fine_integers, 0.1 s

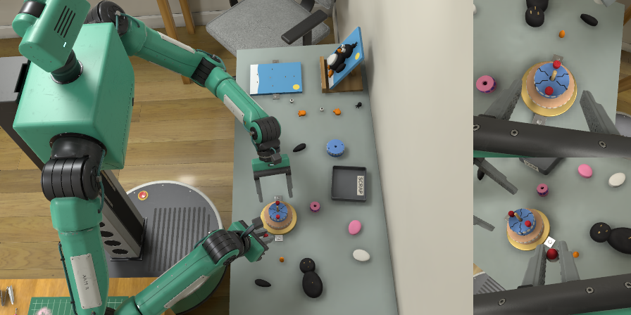R 512 -266 142, 50 43 -75, 66 -75 0, 17. L 538 -116 94, 9 -67 -73, -99 -14 0, 80. Base. Camera 597 -815 1521, -11 50 -86, 99 2 -11
51208,-26630,14154,-25555,-9563,-9673,1749,53848,-11586,9404,19202,-16735,7573,8014,0,0,0

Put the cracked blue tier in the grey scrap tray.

51212,-26663,14140,-25558,-9566,-9671,0,54021,-13377,7500,19223,-16747,7558,8014,-12,-1,0
